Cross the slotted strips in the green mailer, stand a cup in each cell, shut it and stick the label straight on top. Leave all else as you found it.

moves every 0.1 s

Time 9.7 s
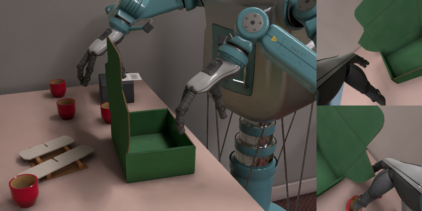C523 R463592513500600500414500450096t515488623i521606624m504606625e469564595 L525592446500600500586500550096t515512623i521394624m504394625e607578436

hold
L499499496
L498497491
L495493481500501500500
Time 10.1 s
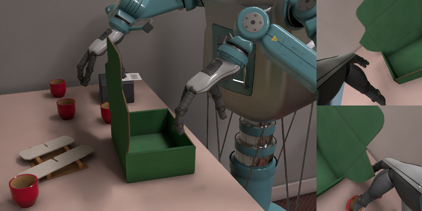C523 R463592513500600500414500450096t515488623i521606624m504606625e469564595 L524591443500600500586500550096t515512623i521394624m504394625e607578436

L493489470
L490486459500501500500
L488484452500502500500
L487483450500502500500
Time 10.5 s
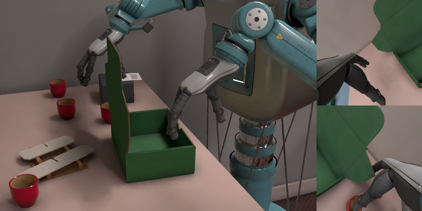C523 R463592513500600500414500450096t515488623i521606624m504606625e469564595 L520585425501600501588499548096t515512623i521394624m504394625e605574434

L488483451
L490485458500501500500
L492489467
L495493479499501500500
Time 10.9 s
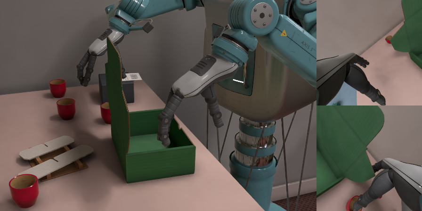C523 R463592513500600500414500450096t515488623i521606624m504606625e469564595 L516580409501600501588499547096t515512623i521394624m504394625e598569432

L497496490
L499498496
hold
hold
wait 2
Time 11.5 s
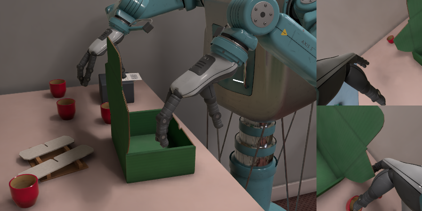C523 R463592513500600500414500450096t515488623i521606624m504606625e469564595 L515579407501600500589499546096t515512623i521394624m504394625e596568432

B499504495
B497510487
B495516478
B493522469
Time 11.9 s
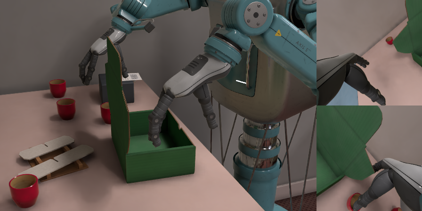C523 R465592516500600500411500454096t515488623i521606624m504606625e473564597 L512579408501600500591499542096t515512623i521394624m504394625e594568429

B492529461
B491535454
B489539447
B488544440
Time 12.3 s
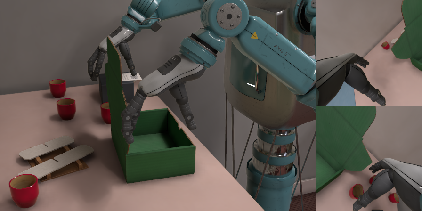C523 R470592523500600500405500468096t515488623i521606624m504606625e489564602 L500579409501600500596499528096t515512623i521394624m504394625e586568419

B488548435
B487552430
B486555426
B486557423
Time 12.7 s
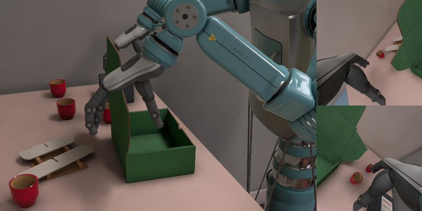C523 R480592532500600500401500489096t515488623i521606624m504606625e515564604 L485579414501600500600499506096t515512623i521394624m504394625e571568405

B486558421
B486559420
B486560419
B486560420
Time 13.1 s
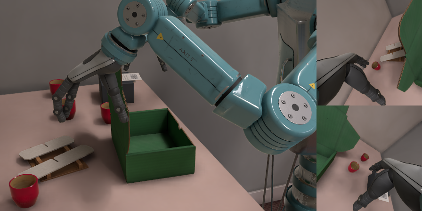C523 R493592540500600500401500514096t515488623i521606624m504606625e545564601 L468579424501600500598499481096t515512623i521394624m504394625e550568394

B486558422
B486555425
B486553428
B487550432
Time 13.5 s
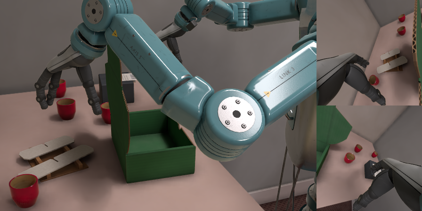C523 R507592543500600500407500536096t515488623i521606624m504606625e571564591 L456579437501600499591499460096t515512623i521394624m504394625e528568389

B488546438
B489541444
B490536451
B492531458
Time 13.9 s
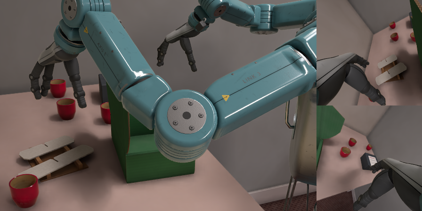C523 R516592544500600500414500551096t515488623i521606624m504606625e589564580 L449579447501600499583499445096t515512623i521394624m504394625e511568388

B493525466
B494519474
B496512483
B498506491
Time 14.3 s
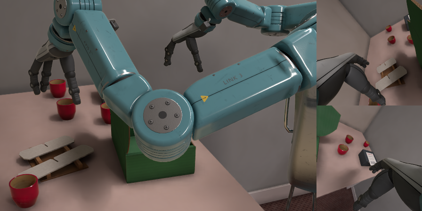C523 R521592544500600500418500557096t515488623i521606624m504606625e597564573 L446579452501600499579499439096t515512623i521394624m504394625e503568389

hold
hold
hold
hold
hold
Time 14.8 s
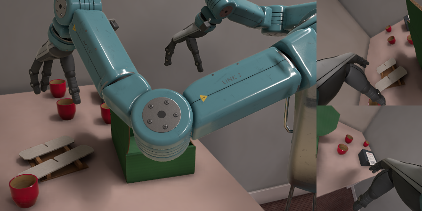C523 R521592544500600500418500557096t515488623i521606624m504606625e597564573 L446579452501600499579499439096t515512623i521394624m504394625e503568389

Le500494495
Le499485489
L500499500e499478484
Le500477484
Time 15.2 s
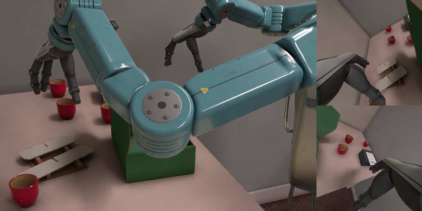C523 R521592544500600500418500557096t515488623i521606624m504606625e597564573 L446579452501600499579499439096t515512623i521394624m504394625e502563385

Le501477486
Le501478489
Le501479490
Le501481492
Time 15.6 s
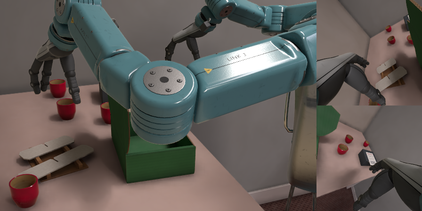C523 R521592544500600500418500557096t515488623i521606624m504606625e597564573 L446579452501600499579499439096t515512623i521394624m504394625e503554380

Le502482492
Le501483495
Le501484496
Le502484495
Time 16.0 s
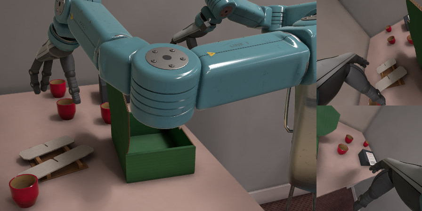C523 R521592544500600500418500557096t515488623i521606624m504606625e597564573 L446579452501600499579499439096t515512623i521394624m504394625e503547378

Le502485496
hold
hold
hold
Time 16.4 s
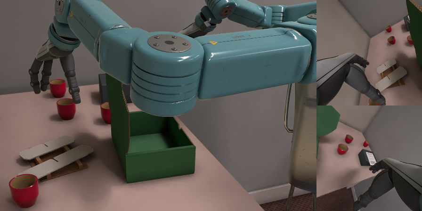C523 R521592544500600500418500557096t515488623i521606624m504606625e597564573 L446579452501600499579499439096t515512623i521394624m504394625e503543377

hold
hold
L499505501t500496501i500504501m500504500
L498510502t500490501i500510501m500510500
L497518504500501500500t500490501i500512501m500512500
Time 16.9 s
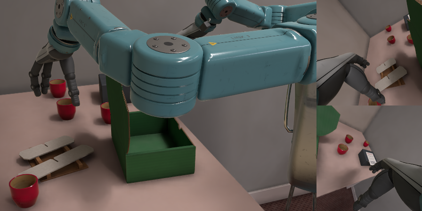C523 R521592544500600500418500557096t515488623i521606624m504606625e597564573 L446581453501600499579499439094t515508624i521400625m504398625e503544377

L496525506500502500500t500488500i500512500m500512500e497503505
L494532508500502500500t500492500i500506500m500507500
L493536510500502500500t500489501i500506501
L493539511500502499500t500498500i500501500m500502500
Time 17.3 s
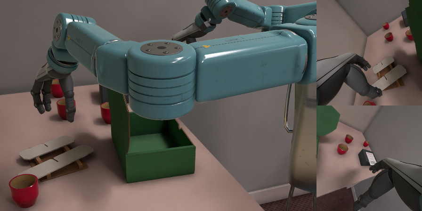C523 R521592544500600500418500557096t515488623i521606624m504606625e597564573 L444591455501600499578499437071t515496624i521410626m504409625e502546380

L493538510500502500500t500496500i500501500
L493538509500502500500t501482498i500511499m500507499
L494537508500502500500t499500500i500500499m500502500
L496535505t500496500i500503500m500504500
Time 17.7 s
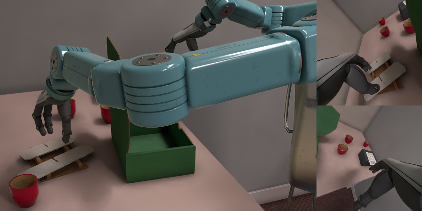C523 R521592544500600500418500557096t515488623i521606624m504606625e597564573 L441610460502600499575498434052t516484624i521418625m504414625e500552385

L498531503500501500500t499509500i500496500m500500501
L499524501
L499516501m500499500
L500510500
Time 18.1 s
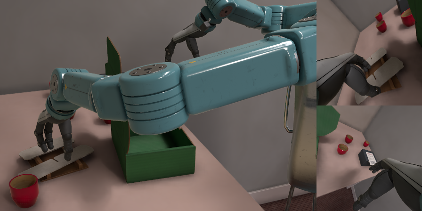C523 R521592544500600500418500557096t515488623i521606624m504606625e597564573 L440620460502600499575498434062t515491624i521414625m504414626e499556388

L500505500
hold
hold
hold
L501505500
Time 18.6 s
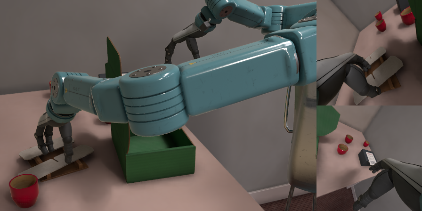C523 R521592544500600500418500557096t515488623i521606624m504606625e597564573 L440621460502600499575498434063t515492624i521414625m504414625e500557388

L501510500e500500501
L501513500
L500511500
L500508500
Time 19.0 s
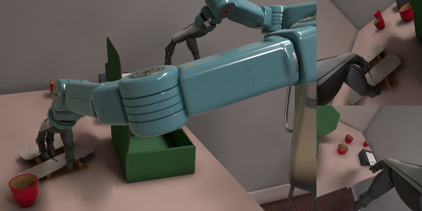C523 R521592544500600500418500557096t515488623i521606624m504606625e597564573 L441625460502600499575498434063t515492624i521414625m504414625e499558389

hold
hold
hold
Lt500494500i500506500m500506500
Lt500488500i500511500m500511500
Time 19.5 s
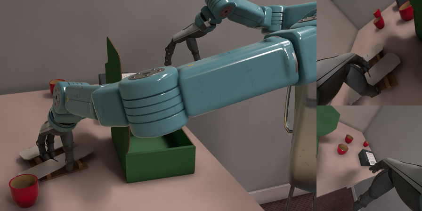C523 R521592544500600500418500557096t515488623i521606624m504606625e597564573 L441627460502600499575498434058t515490624i521417625m504417625e499558389

Lt500488500i500512500m500512500
Lt500489500i500512500m500512500
Lt500501500i500501500m500500499
Lt501496499i500501499m500499499
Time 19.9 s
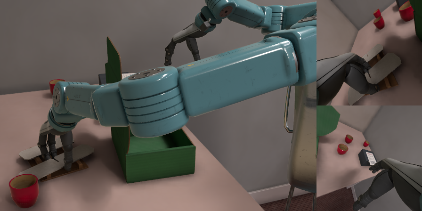C523 R521592544500600500418500557096t515488623i521606624m504606625e597564573 L441627460502600499575498434046t515486625i521425626m504424625e499558389

Lt501490498i500503499m500499499
Lt501489498i500505499m500502499
Lm500503500
Lt500491499i500508499m500505500
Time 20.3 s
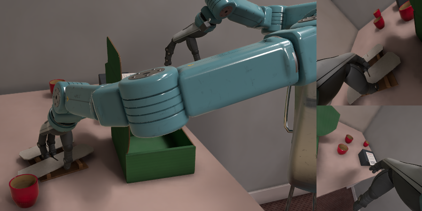C523 R521592544500600500418500557096t515488623i521606624m504606625e597564573 L441627460502600499575498434043t515482624i521424625m504424625e499558389

Lt500491499
hold
Lt501490499
hold
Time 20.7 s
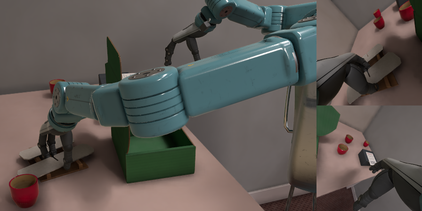C523 R521592544500600500418500557096t515488623i521606624m504606625e597564573 L441627460502600499575498434041t515482624i522425625m504427625e499558389

hold
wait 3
Lt502480496i499513498m500505499
Lt503466490i499522494m500509497
Lt504461486i499526492m500511496
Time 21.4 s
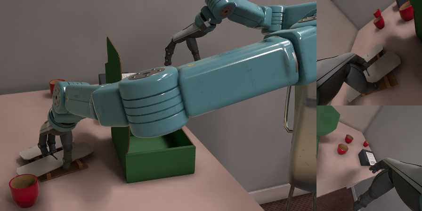C523 R521592544500600500418500557096t515488623i521606624m504606625e597564573 L441627460502600499575498434033t514477624i521428625m504431624e499558389

Lt505462485i499528491m500511496
Lm500509498
Lt507462484i498523493m500506499
Lt507461484i498521494m500504500
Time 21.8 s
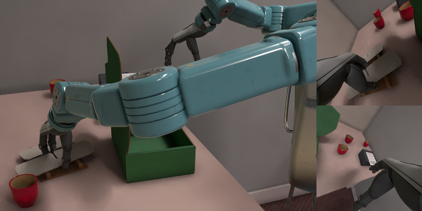C523 R521592544500600500418500557096t515488623i521606624m504606625e597564573 L441627460502600499575498434027t513477624i522433623m504437622e499558389

L500496500t506467488i499517496m500502500
L500490500t505475492i500512498m500499501
L500484500t504479494i500510498m500498501
L500481500t504482496i499509499m500498501
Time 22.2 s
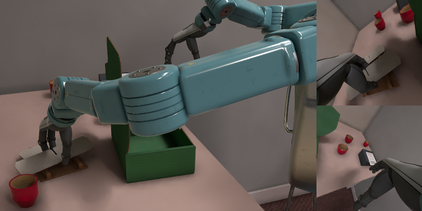C523 R521592544500600500418500557096t515488623i521606624m504606625e597564573 L441623460502600499575498434029t515477624i522431624m504434624e499557388

L500484500t503485497i499509499
L500491500t503487497i499509499m500499500
Lt502488497i499509499
Li499508499
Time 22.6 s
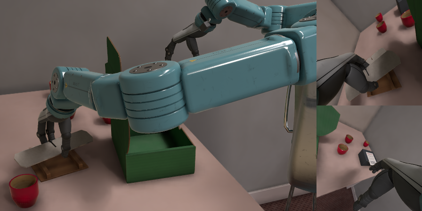C523 R521592544500600500418500557096t515488623i521606624m504606625e597564573 L441619460502600499575498434032t516478624i521429625m504433624e499555387

L500497500t501489498
L500492500
L500487500t501490498
L500484500i500508499
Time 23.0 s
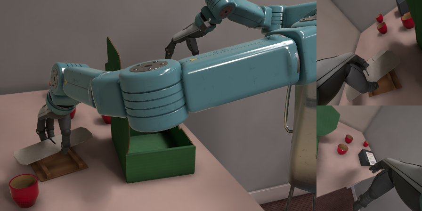C523 R521592544500600500418500557096t515488623i521606624m504606625e597564573 L441616460502600499575498434033t515478624i520429625m504433624e500554387

L500486500i500507499
hold
hold
hold
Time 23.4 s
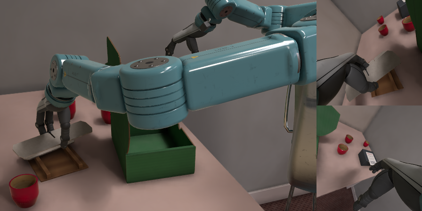C523 R521592544500600500418500557096t515488623i521606624m504606625e597564573 L441612460502600499575498434033t515478624i521429625m504433624e500553386

R499499498497500499500t500505501i500495501m500494500 L498494500501500499500
R497498496494501498500t500511501i500489501m500489500 L496486499502500497500
R495497492489501497500t500511501i500488501m500488500 L492474497504501494500
R493496488484502495500t500513500i500488500m500488500 L489464496506501492500
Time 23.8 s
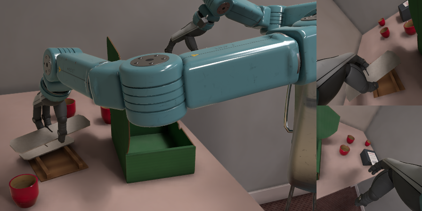C523 R520591542503600491419507558083t515498624i521595626m504596625e596564572 L439607460506600502575496433033t515478624i521429625m504433624e499552387

R491495485480502494500t500512500i500489500m500488500 L489454496508501490500
R490494483477502493500t500512500i500489500m500488500 L490448496509502489500e495483510
R490495483476502493500t500513500i500489500m500488500 L493445497508502490500
R490495482475503493500t500511500i500489500m500488500 L498444500507502492500
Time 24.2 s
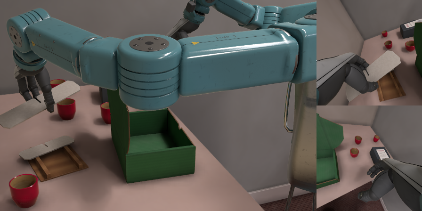C523 R516589534511591460422533554054t515512625i521581626m504582625e592565568 L435585459521597513572494431033t515478624i521429625m504433624e498545390

R490496482475503492500t500510500i500488500m500488500 L506445504505503495500
R490495482476502492500t500509500i500492500m500490500 L514446508503503499500
R490496482476502493500t500508500i500494500m500495500 L523450512500503504500
R491496481476503493500t500503500i500496500m500497500e492503491 L531456516497503508500
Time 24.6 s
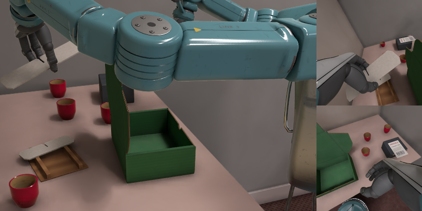C523 R512586525519570431429559540031t515524625i521570626m504569625e587567562 L441563462523596517569496428033t515478624i521429625m504433624e497539391

R491497483478503493500t500500499i500498500e494499494 L539464520494503513500e505483489
R492497486482502495500t500505499i500495499m500497499e494500494 L546472523492504516500e505483492
R495498490487502497500t500502500i500499500m500499500 L550480525491504518500
R497499493491501498500i500501500 L552488527490504519500
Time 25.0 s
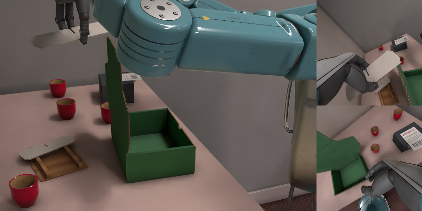C523 R509584518521547414436573524024t515527624i521565625m504567625e584568560 L458551471502600505566503425033t515478624i521429625m504433624e499532388

R498500497i500502500 L554496528488504520500
R499500499499500499500 L554503528488505520500
L553511528488505520500e495486531
L551518527488505519500e495486540
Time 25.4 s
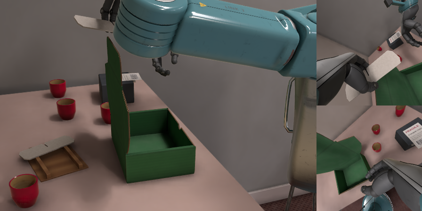C523 R509584517522543412437575521026t515527624i521567625m504567625e584568559 L480551482472595490559508420033t515478624i521429625m504433624e497527397

L547525526489505518500e496488545
L542532525491505516500
L534540522494505511500
L526546519496504507500
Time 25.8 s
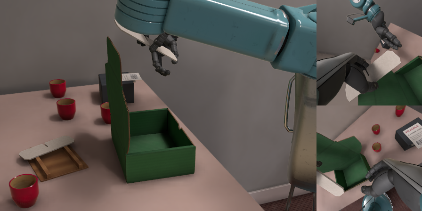C523 R509584517522543412437575521026t515527624i521567625m504567625e584568559 L496564492450584480551511415033t515478624i521429625m504433624e496525416

L514545513499504502500
L504540507502503498500
L498530503503502497500e497516496
L498520501503502497500
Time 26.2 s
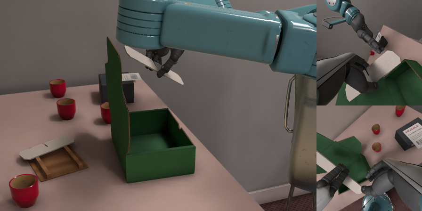C523 R509584517522543412437575521026t515527624i521567625m504567625e584568559 L500580495449584483548512413033t515478624i521429625m504433624e495534422

L499509501t500490498
hold
hold
R501508492495499500500t500503500i500498500m500497500
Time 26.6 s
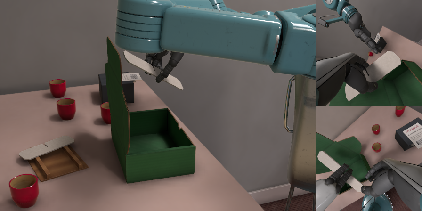C523 R509584517522543412437575521026t515527624i521567625m504567625e584568559 L499583496450585485547512412033t514478624i521429625m504433624e495535421

R502515484490497500500t500505500i500496500m500495500
R503515481492497499500t500505500i500496500m500495500
R504509483t500504500i500495500m500495500
R504506486t500504500i500495500m500495500
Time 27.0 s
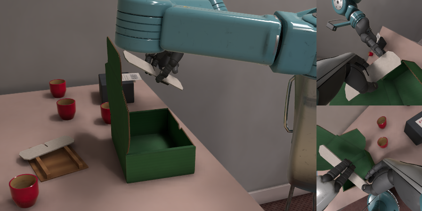C523 R510588510525535409437577512016t515532624i521563625m504562625e584573556 L499583496450585485547512412033t514478624i521429625m504433624e495535420

R503504490t500504500i500495500m500495500 L500500500
R501502494t500504500i500495500m500495500
Rt500504500i500495500m500494500
Rt500504500i500495500m500494500
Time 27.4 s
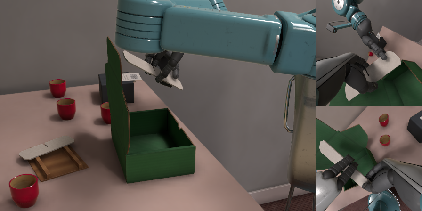C523 R511589507525535409437577512006t515536624i521557625m504556626e585575555 L499583496450585485547512412033t514478624i521429625m504433624e495535420

Rt500505500i500495500
Rt500501500i500497500m500499500
Rt500508497i500496498m500497498
Rt501515494i499492496m500495497
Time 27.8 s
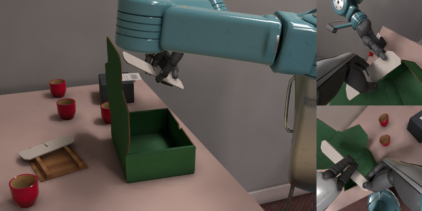C523 R511589507525535410437577512001t515537625i521553626m504553626e585575555 L499583496450585485547512412033t514478624i521429625m504433624e495535420

Rt502519492i499489495m500493496 Lt501495499i500504499
Lt499500500i500501500
Rt502518493i499489495m501492496 Lt500501500i500499500m500499500
Lt500501500i500498500m500498500
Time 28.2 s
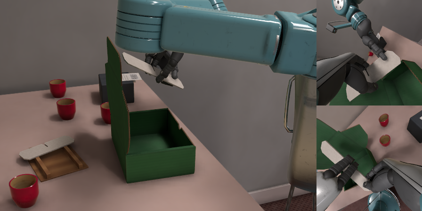C523 R511589507525535410437577512000t515540624i521552625m504552625e585575555 L499583496450585485547512412035t514480624i521428625m504432624e495535420

Lt500501500i500498500m500497500
Lt500502500i500498500m500496500
Lt501508500i500492500m500490501
Lt501512500i500487500m500485501
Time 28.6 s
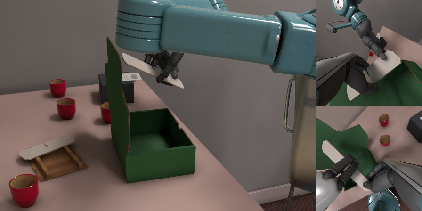C523 R511589507525535410437577512000t515539624i521552625m504552625e585575555 L499583496450585485547512412043t514483624i521424625m504427624e495535420

Li500490500
Lt501505500
Lm500497500
hold
hold
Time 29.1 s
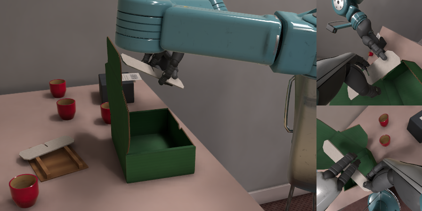C523 R511589507525535410437577512000t515540624i521552625m504552625e585575555 L499583496450585485547512412063t515492624i521414625m504414625e495535420

L501499500
L502496501
L505492502
L507485502500499500500
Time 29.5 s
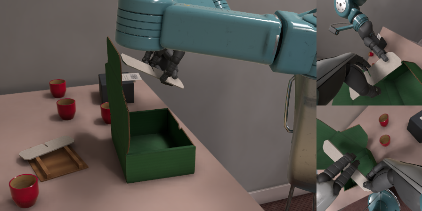C523 R511589507525535410437577512000t515540624i521552625m504552625e585575555 L501580496450585485547512412063t515492624i521414625m504414625e495534421

L509476503501498500500
L502467500502494499500
R500500500500499501500 L489462493503489499500
R498501498502498503500 L475459487505485498500e502482484
